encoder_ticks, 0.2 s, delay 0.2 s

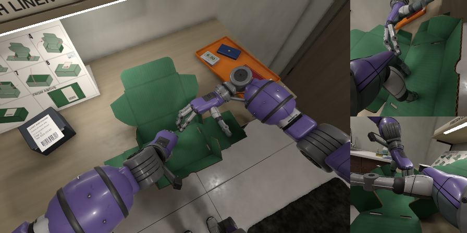R joints 43 23 -24 66 97 -85 -61, 435 -78 939, -31 48 -82, 28 87 41, 91, tips 115 -5 62, 21 101 126, 4 101 125, -13 97 121. L joints 78 41 -100 112 39 -45 40, 407 39 918, 4 4 -100, -67 75 1, 49, tips 15 -15 125, 21 -78 125, 4 -79 125, -13 -80 122. Torso joints 529. Base. Camera 235 90 1500, 43 -20 -88, -45 -89 -1
2533,2310,1773,2802,3153,1082,1357,91,115,-5,62,21,101,126,4,101,125,-13,97,121,2937,2519,911,3319,2490,1540,2501,49,15,-15,125,21,-78,125,4,-79,125,-13,-80,122,529,0,0,2048

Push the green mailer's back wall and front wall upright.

2560,2277,1763,2699,3153,1062,1255,91,115,-5,61,21,101,126,4,101,125,-13,96,121,2925,2521,911,3313,2473,1550,2505,46,17,-18,125,21,-79,126,4,-79,125,-13,-80,121,528,0,0,2048
